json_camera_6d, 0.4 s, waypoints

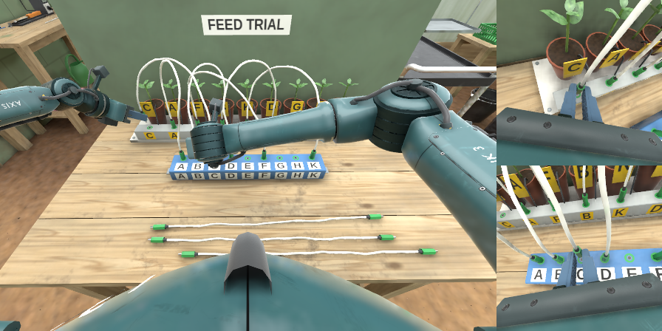R -94 -48 567, -13 -4 99, 98 -13 12, 11. L -342 -156 652, 35 1 94, 87 36 -33, 11. Base. Head 0 48. Camera 481, 0 -67 -74
{"right": {"position": [-0.094, -0.048, 0.567], "rotation": [-0.123, -0.991, -0.057, 0.984, -0.129, 0.124], "gripper": 0.011}, "left": {"position": [-0.342, -0.156, 0.652], "rotation": [0.341, -0.932, -0.121, 0.872, 0.362, -0.330], "gripper": 0.011}, "base": [0.000, 0.000, 0.000], "head": [-0.002, 0.836]}

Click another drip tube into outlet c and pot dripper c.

{"right": {"position": [-0.094, -0.048, 0.568], "rotation": [-0.123, -0.991, -0.057, 0.984, -0.130, 0.124], "gripper": 0.000}, "left": {"position": [-0.342, -0.156, 0.654], "rotation": [0.343, -0.931, -0.121, 0.872, 0.364, -0.329], "gripper": 0.000}, "base": [0.000, 0.000, 0.000], "head": [0.000, 0.834]}
